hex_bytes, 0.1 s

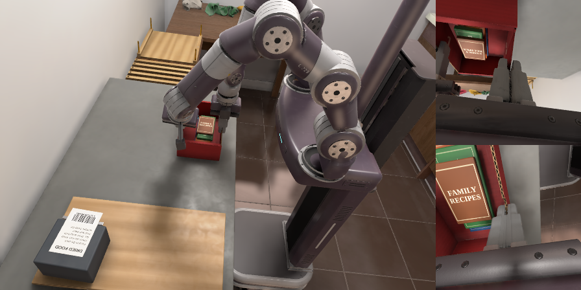R 94 687 769, 1 100 0, 100 -1 -5, 2. L -46 616 696, -3 81 59, -100 -7 6, 7. Base. Camera 1636, 8 71 70, 99 -11 0

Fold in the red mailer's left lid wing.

800800800800800800FFF800800800800800800EEB800800800
